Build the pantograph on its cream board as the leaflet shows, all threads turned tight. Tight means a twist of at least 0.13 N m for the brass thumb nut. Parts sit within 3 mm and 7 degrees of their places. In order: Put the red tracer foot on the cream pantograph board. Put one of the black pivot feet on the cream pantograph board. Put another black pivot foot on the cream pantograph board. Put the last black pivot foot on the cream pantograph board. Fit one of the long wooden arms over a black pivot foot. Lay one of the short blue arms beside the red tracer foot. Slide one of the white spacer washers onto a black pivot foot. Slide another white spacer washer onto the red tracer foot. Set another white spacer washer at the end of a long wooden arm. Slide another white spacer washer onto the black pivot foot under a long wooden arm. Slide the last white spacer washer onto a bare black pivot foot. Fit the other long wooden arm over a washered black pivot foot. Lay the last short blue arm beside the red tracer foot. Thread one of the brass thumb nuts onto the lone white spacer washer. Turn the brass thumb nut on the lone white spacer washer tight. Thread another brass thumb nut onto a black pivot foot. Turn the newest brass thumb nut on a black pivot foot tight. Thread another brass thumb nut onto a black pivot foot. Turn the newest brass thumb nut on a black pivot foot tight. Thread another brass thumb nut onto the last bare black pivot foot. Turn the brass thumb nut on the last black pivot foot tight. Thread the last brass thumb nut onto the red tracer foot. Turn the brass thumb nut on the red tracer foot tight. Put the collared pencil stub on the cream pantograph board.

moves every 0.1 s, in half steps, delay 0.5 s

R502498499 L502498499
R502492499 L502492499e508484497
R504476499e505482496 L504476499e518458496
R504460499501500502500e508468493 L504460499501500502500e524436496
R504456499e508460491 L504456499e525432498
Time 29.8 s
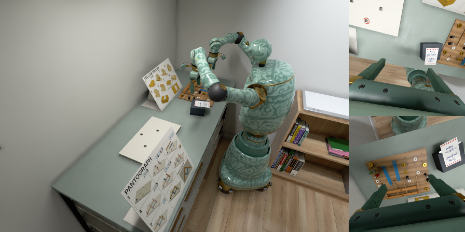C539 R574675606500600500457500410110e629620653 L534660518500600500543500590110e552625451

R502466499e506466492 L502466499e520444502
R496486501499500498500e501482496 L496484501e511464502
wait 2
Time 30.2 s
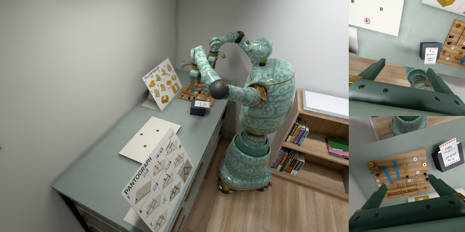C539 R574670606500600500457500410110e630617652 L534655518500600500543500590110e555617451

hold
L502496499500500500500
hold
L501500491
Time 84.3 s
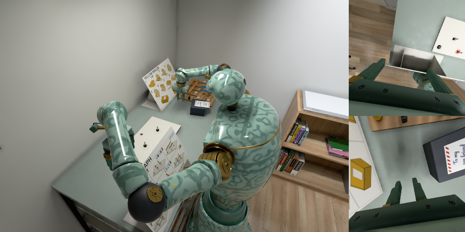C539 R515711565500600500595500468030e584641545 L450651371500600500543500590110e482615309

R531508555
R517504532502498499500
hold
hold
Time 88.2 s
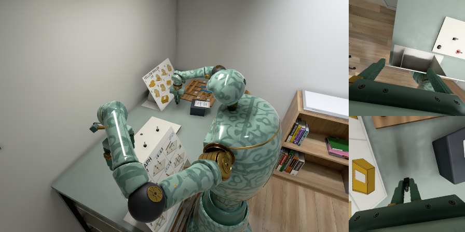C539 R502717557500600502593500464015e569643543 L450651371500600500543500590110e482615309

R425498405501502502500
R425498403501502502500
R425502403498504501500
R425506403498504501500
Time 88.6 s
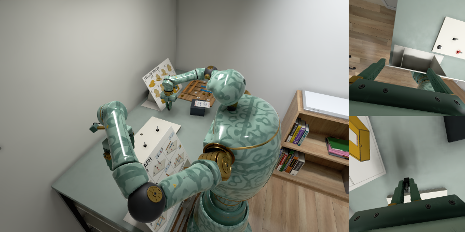C539 R486717536501600501593500462015e554643537 L450651371500600500543500590110e482615309

R425512405
R425514405501502502500
R429516408501504502500
R433514415
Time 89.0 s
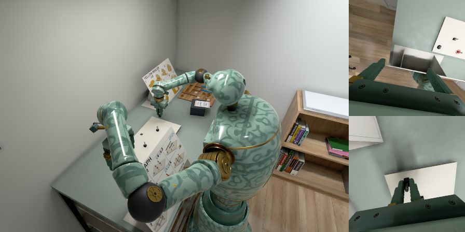C539 R470717516500600501592500460015e537644526 L450651371500600500543500590110e482615309

R449510437
R468506462
R487502486
hold
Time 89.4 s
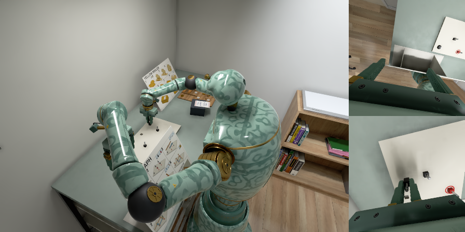C539 R454720496501600501591500458015e521649508 L450651371500600500543500590110e482615309

hold
hold
R501504502500502500500
R501510502
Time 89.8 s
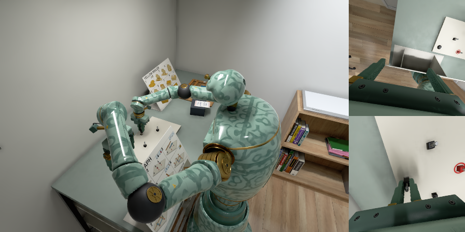C539 R445722484500600501590500457015e515652495 L450651371500600500543500590110e482615309

R503516501
R503516501
R500514500
R499508498
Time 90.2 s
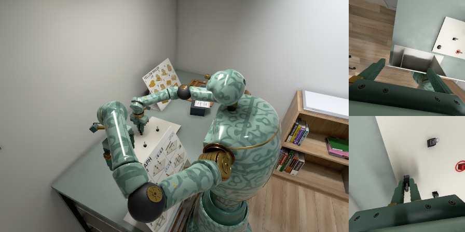C539 R445722484500600501590501457015e515652495 L450651371500600500543500590110e482615309

R501504497
R504502501
R501502504
R499500503
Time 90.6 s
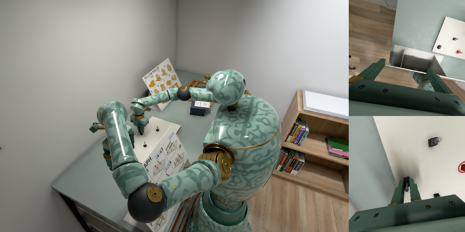C539 R445725485500600501590500456015e515654494 L450651371500600500543500590110e482615309

R501502502
R500502500
R500506500
R500510500
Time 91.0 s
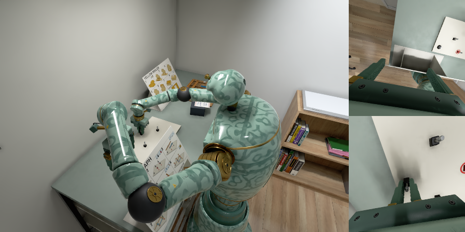C539 R445726485500600501590501457015e515654494 L450651371500600500543500590110e482615309

R500510500
R500506500
hold
hold
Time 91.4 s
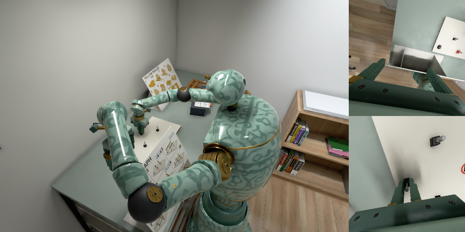C539 R445727485500600501590500456015e515655493 L450651371500600500543500590110e482615309

R501500502500500500515
hold
hold
R502500499
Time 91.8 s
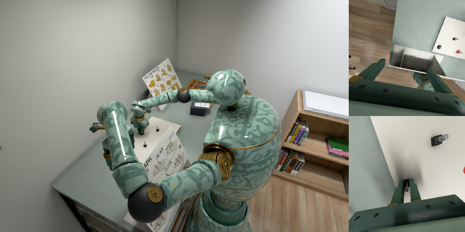C539 R445729485500600501590500456015e515656493 L450651371500600500543500590110e482615309

R501496497
R502484499
R502464499
R510432505500502500500
